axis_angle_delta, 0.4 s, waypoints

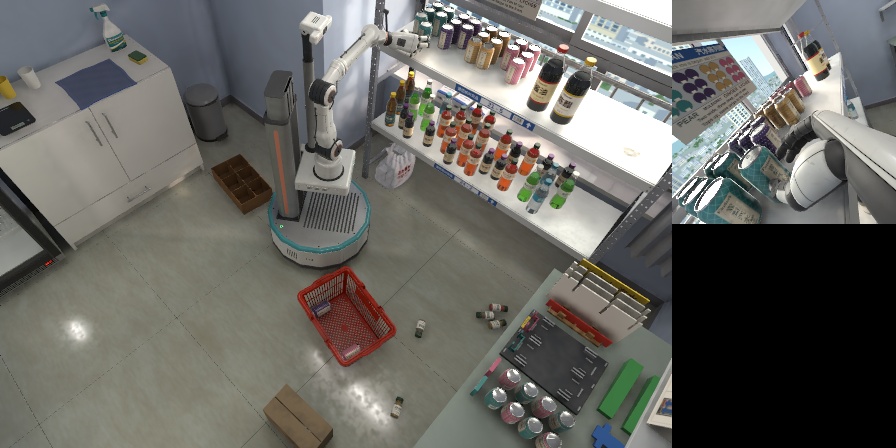R 448 484 1142, 46 82 -34, 87 -49 0, 40, tips 21 37 176, 33 98 178, 9 98 178, -14 57 94, -30 56 85. Base. Camera 357 -1594 2333, -9 58 -81, 99 16 1

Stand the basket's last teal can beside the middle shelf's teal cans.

position: 1.1 1.7 -0.1; gripper: 4.4; thumb: 0.0 -0.3 0.0; index: 0.0 0.0 0.0; middle: 0.0 0.1 0.0; ring: 0.0 0.0 0.0; little: 0.0 0.0 0.0
